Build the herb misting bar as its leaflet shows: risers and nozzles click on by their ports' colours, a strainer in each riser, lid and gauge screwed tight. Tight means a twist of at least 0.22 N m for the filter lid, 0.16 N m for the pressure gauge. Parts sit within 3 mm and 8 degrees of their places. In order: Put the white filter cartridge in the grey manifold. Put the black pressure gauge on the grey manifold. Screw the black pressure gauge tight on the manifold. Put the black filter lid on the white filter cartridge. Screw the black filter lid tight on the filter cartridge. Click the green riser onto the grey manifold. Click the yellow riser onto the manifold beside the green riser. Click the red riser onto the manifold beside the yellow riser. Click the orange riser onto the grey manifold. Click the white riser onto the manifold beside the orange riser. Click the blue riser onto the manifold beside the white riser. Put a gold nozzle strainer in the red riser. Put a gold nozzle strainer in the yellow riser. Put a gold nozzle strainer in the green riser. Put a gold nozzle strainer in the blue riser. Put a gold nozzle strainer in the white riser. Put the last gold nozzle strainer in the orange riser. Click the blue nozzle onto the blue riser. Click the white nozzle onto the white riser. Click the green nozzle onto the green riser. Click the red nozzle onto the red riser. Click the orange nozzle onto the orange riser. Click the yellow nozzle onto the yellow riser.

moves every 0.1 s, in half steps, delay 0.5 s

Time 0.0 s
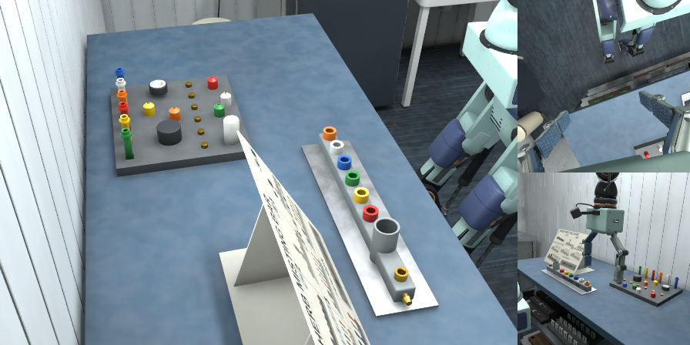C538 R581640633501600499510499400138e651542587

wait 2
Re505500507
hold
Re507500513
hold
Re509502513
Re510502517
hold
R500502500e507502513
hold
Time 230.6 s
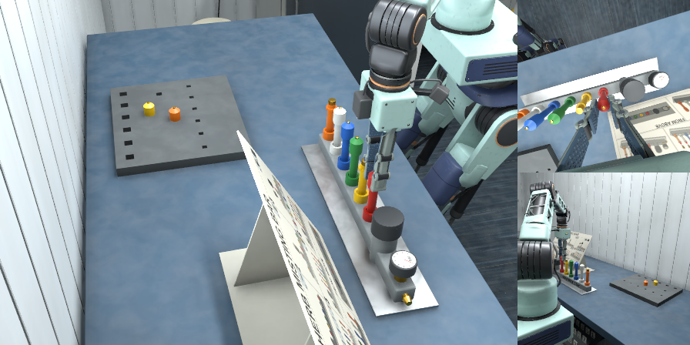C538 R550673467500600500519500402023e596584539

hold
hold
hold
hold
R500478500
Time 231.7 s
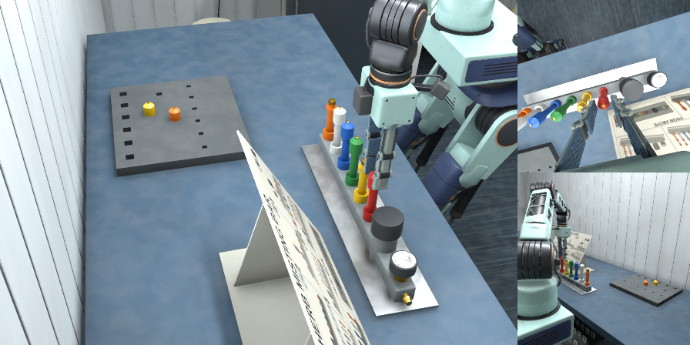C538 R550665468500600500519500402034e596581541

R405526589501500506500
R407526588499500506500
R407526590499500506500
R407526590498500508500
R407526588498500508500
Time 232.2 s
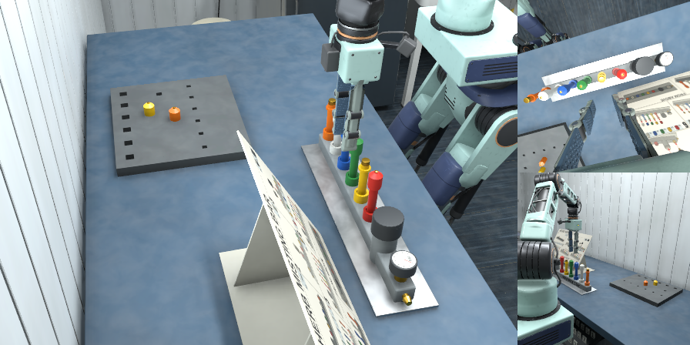C538 R532660484498600500519500402040e591574549

R407526588501500506500
R405526589501498506500
R405528587498498508500e457514524
R407526588498500508500
R407526588499500506500
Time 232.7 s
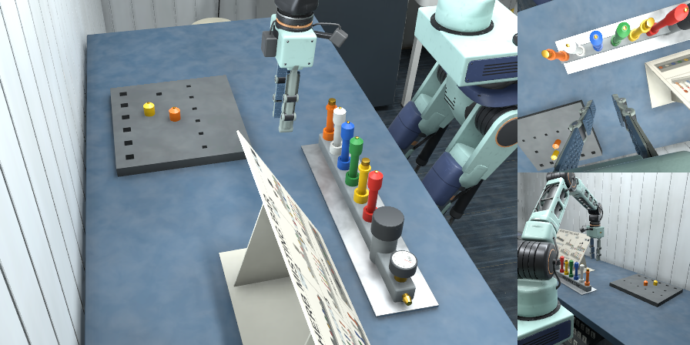C538 R504668511491600498519499402040e581571558

R405524589499500506500
R407526590498500508500
R410526586498500508500
R418526578499500506500
R428526563501500506500
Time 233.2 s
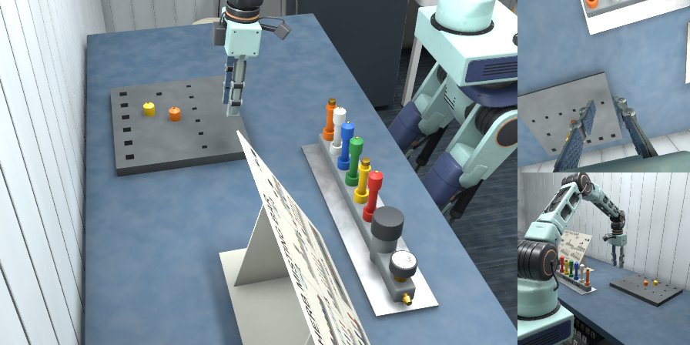C538 R481675533487599497520499402040e568576566

R454530538
R479530514
R494520501500500502500
R498506500
hold
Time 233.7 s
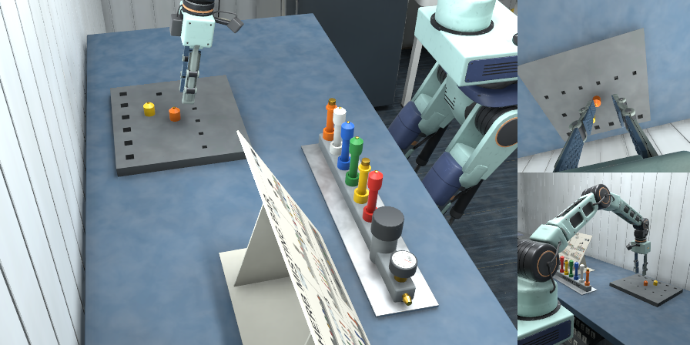C538 R457682555482598496521499402040e553587576

hold
R496514499
R494528499
R493538496
R493538496
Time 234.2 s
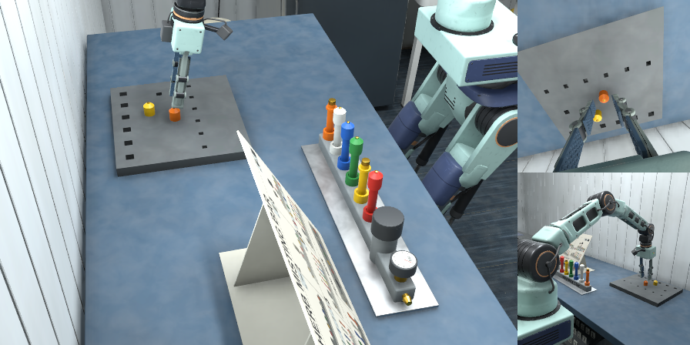C538 R454686557481598495520499402040e550590577

R494532499
R496522499
hold
R500502500
R500500500500500500460
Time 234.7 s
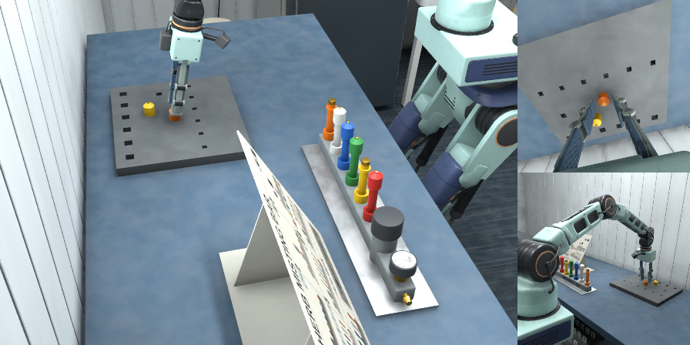C538 R453694556481598496520499402040e548595577

hold
hold
hold
hold
hold
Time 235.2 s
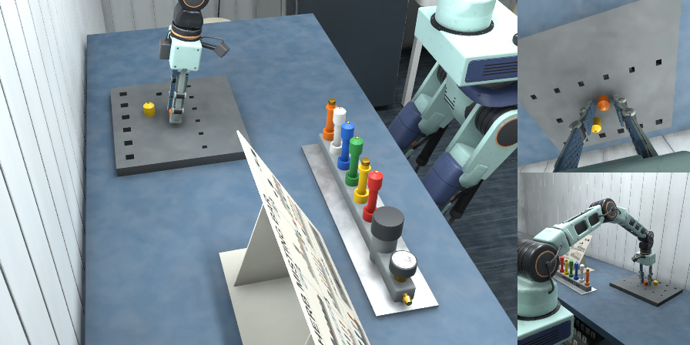C538 R453696556481598495520499402037e547597576

hold
hold
R504480499
R515460497
R545450487500498500500
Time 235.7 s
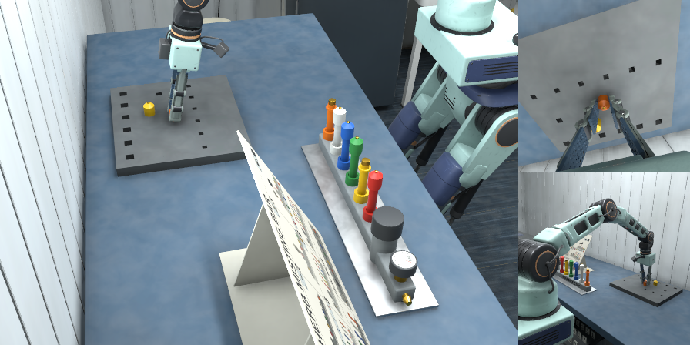C538 R453696556481598495520499402024e547597576

R580456477
R602458469500496500500e578410479
R612462467500494498500
R615464465
R615464465502496498500
R617462466502494498500
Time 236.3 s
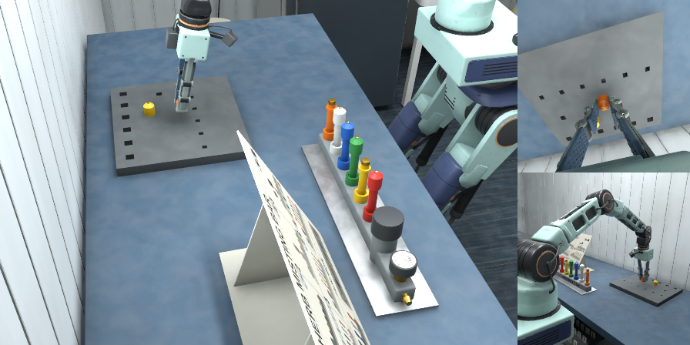C538 R462687553480598495521499402024e555584575

R617462466
R614464467500496498500
R615464465500496498500
R615462464500496498500
R613462465501496496500
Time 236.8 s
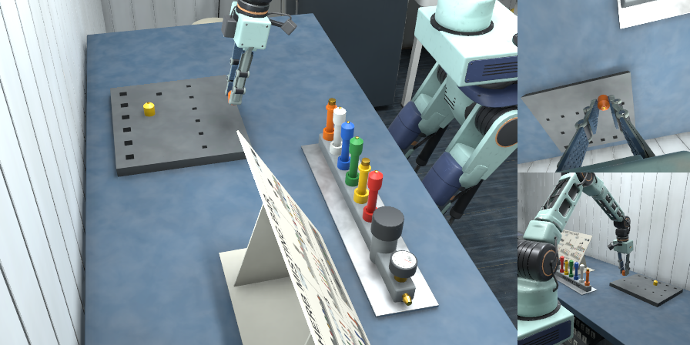C538 R494676544480598494526500404024e580562573

R602470469501496496500
R587478472500496498500
R554500482
R522520492
R505520497
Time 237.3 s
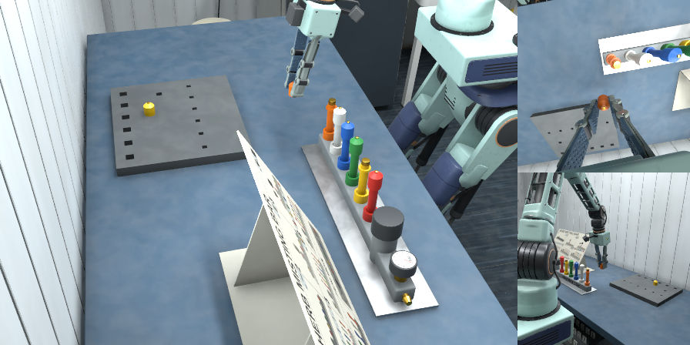C538 R528665534480598494531500405024e602550580

hold
hold
hold
R498508500
R498514500
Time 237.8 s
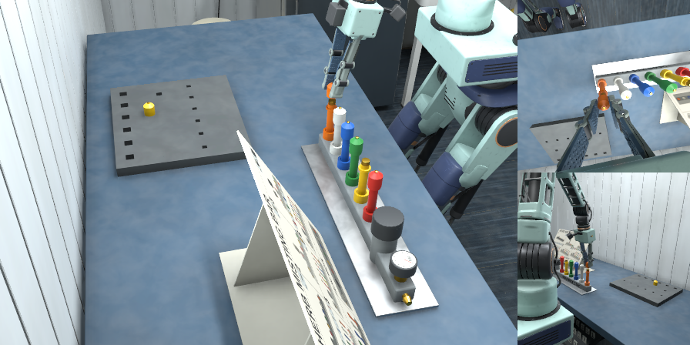C538 R538666531481598494532500405024e607548583

R500520500
R500520500
R500522500
R500526500
R500532500
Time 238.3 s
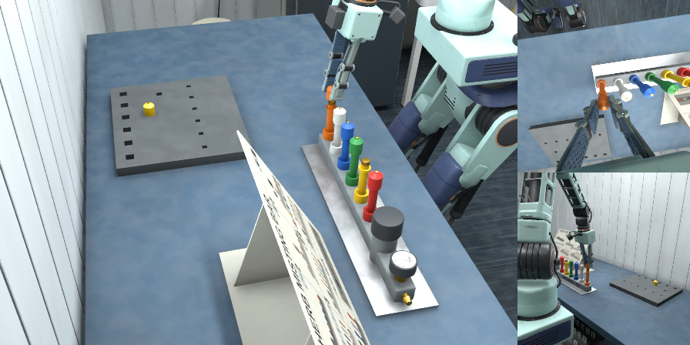C538 R538668531481598494532500405024e607548582

R500536500
R502530500
hold
hold
R502514500
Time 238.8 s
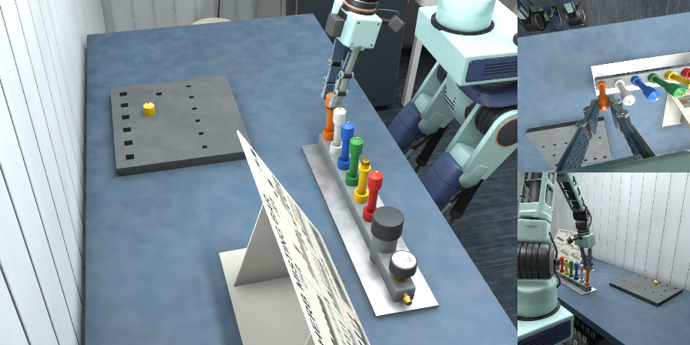C538 R538672531480598493532500405024e605549580

R502500500
R502498500
R500498500502500498510
hold
hold
R500498500
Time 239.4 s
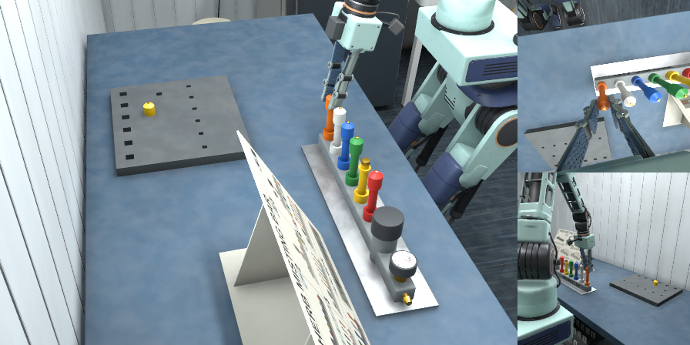C538 R538672531480598493532500405024e606549580

hold
hold
hold
R500478500
R496452501
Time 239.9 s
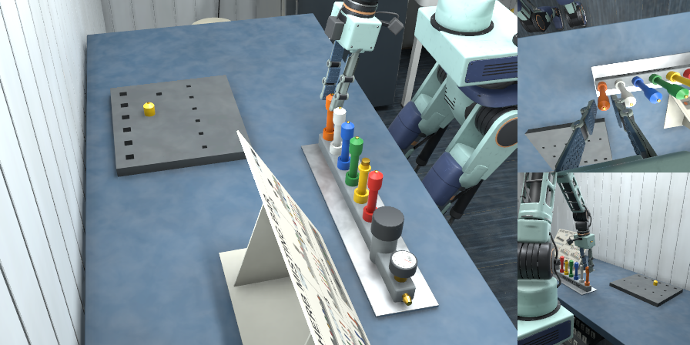C538 R538672531481598494532501405034e605549580

R478434510
R451432519500500502506
R417466529499502504500e481504494
R391506538497504504500e457518469
R380532540499506504500e438528463
R378534541498506508500e430532472
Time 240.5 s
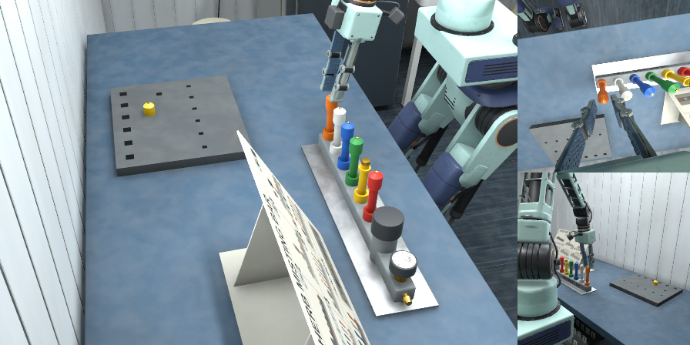C538 R535661532480598494532501405034e607548584

R380534542498504508500e427536477
R380534542498504508500
R380534540498504508500
R380534540498504508500
R380536540496504507500
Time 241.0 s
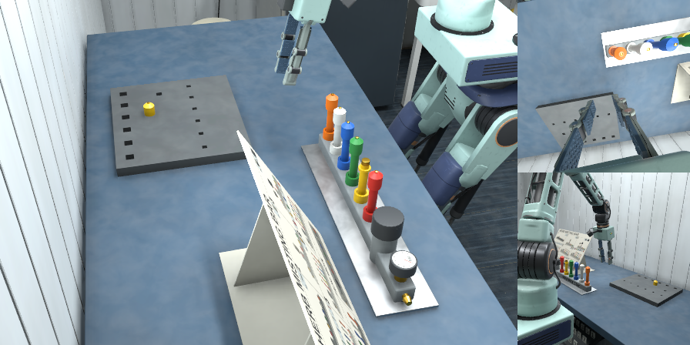C538 R505664542476597493528500404040e595553578

R380536540496504507500
R380534540498504508500
R382534538498504508500
R393534534496504507500
R409534527496504507500
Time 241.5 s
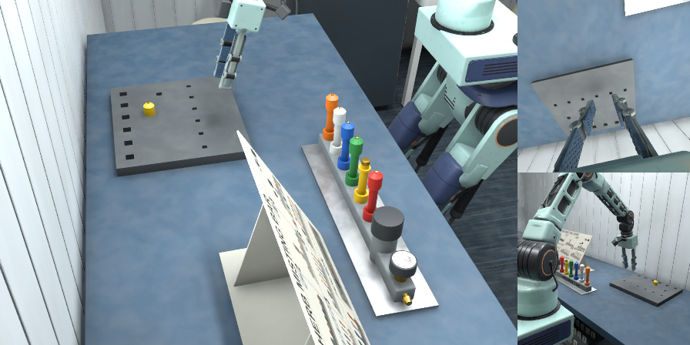C538 R475672552472596493525500403040e572566576

R440532515
R469530502
R489518496
hold
hold
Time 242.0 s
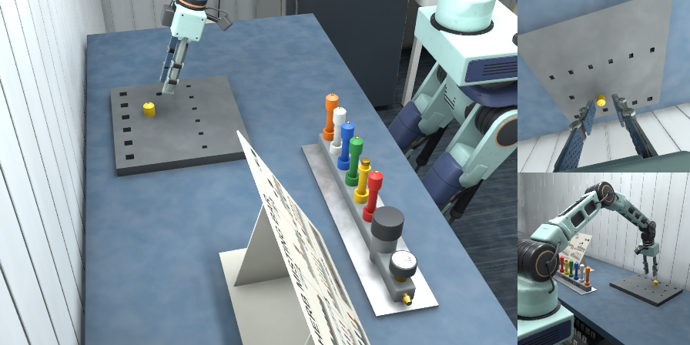C538 R444683563467594492521499402040e551587580

hold
hold
R500500500
R496508499
R492522498
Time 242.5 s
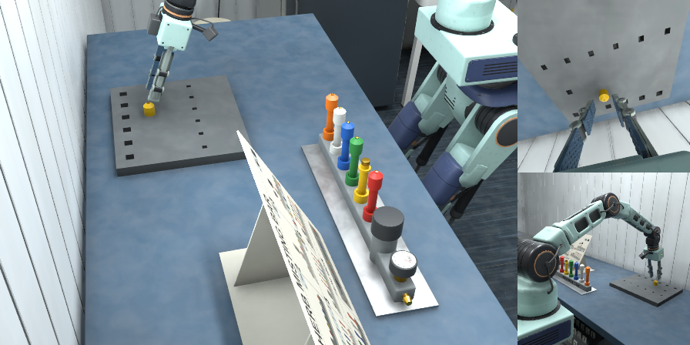C538 R441686562466594492521499402040e548592581

R488534498
R486538497
R486534497
R490526498
R494514499
R498506500
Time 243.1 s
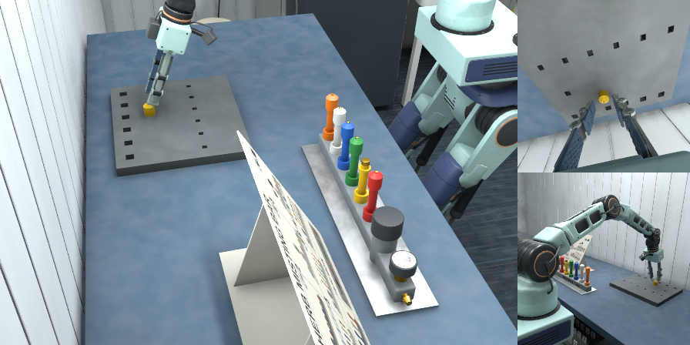C538 R439691562466594492521499402040e546595581

hold
R500500500500500500460
hold
hold
hold
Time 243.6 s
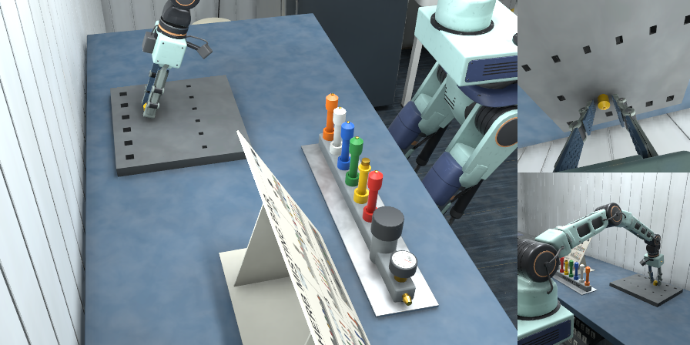C538 R438696562466594492520499402040e544601581

hold
hold
hold
hold
R505478497
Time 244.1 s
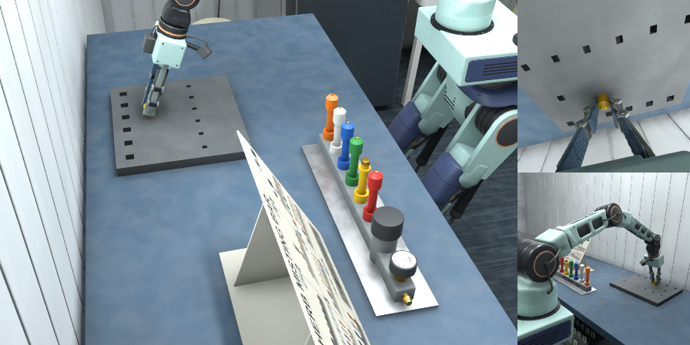C538 R438696562466594492520499402024e544601581

R514458491
R543454470
R574466447e556430456
R593472429
R602474424
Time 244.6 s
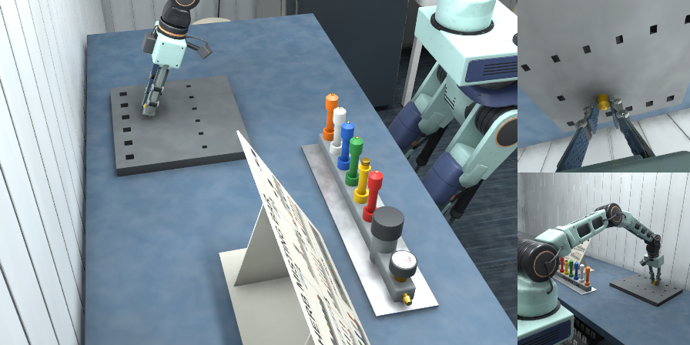C538 R438695561466594492520499402024e544600581

R603474424
R602474426
R604476425
R603476424500502498500
R603474422
